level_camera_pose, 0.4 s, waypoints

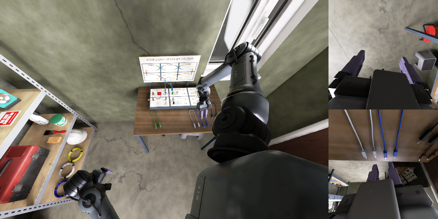R 316 776 436, 13 87 -48, 94 4 33, 28. L -332 718 -8, 0 100 0, 36 0 93, 94. Base. Head -69 57. Camera 1668, 0 84 54, 100 0 0
R579694359513587452594504533028 L417679248500600500536500593094 B500500500 E500500

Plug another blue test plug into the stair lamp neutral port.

R582702358517580443596499528028
